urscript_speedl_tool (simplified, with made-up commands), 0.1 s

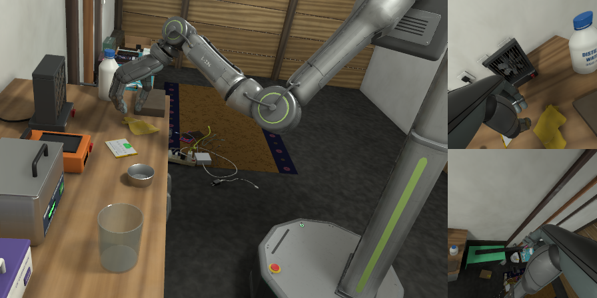R 52 -360 1466, 0 100 0, -87 0 50, 114, tips 18 -13 147, 25 124 148, 5 125 149, -15 125 145, -33 123 122. L -183 480 1005, 0 100 0, 98 0 22, 20, tips 18 -37 148, 25 -75 149, 5 -75 149, -15 -75 145, -32 -78 130. Camera 1365, 8 50 86, 99 -17 0

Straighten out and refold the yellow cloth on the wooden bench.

right: speedl(in_tool([0.000, 0.000, 0.000, 0.00, 0.00, 0.00]), a=5)
right: rq_move(0)
right: set_thumb([0.000, 0.000, 0.000])
right: set_index([0.000, 0.000, 0.000])
right: set_middle([0.000, 0.000, 0.000])
right: set_ring([0.000, 0.000, 0.000])
right: set_little([0.000, 0.000, 0.000])
left: speedl(in_tool([0.001, -0.010, -0.008, 0.00, -0.01, -0.45]), a=5)
left: rq_move(211)
left: set_thumb([0.000, 0.000, 0.000])
left: set_index([0.000, 0.000, 0.000])
left: set_middle([0.000, 0.000, 0.000])
left: set_ring([0.000, 0.000, 0.000])
left: set_little([0.000, 0.000, 0.000])
